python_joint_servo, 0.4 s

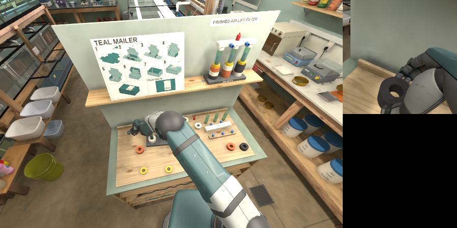R joints -51 64 83 -16 35, 474 572 1005, -10 42 -90, 91 41 9, 48, tips 15 14 124, 21 77 125, 4 77 125. Torso joints 860. Base. Head 14 49. Camera 16 192 1808, 63 15 -76, 23 -97 0
arm.servo_j([-0.899, 1.125, 1.452, -0.279, 0.603])
arm.gripper.move(0.048)
arm.move_thumb(0.015, 0.014, 0.124)
arm.move_index(0.021, 0.077, 0.125)
arm.move_middle(0.004, 0.077, 0.125)
torso.move(0.860)
base.move(0.000, 0.000, 0.000)
head.move(0.236, 0.864)

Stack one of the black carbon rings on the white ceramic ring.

arm.servo_j([-0.811, 0.875, 1.800, -0.372, 0.605])
arm.gripper.move(0.033)
arm.move_thumb(0.018, 0.047, 0.116)
arm.move_index(0.021, 0.055, 0.120)
arm.move_middle(0.005, 0.066, 0.122)
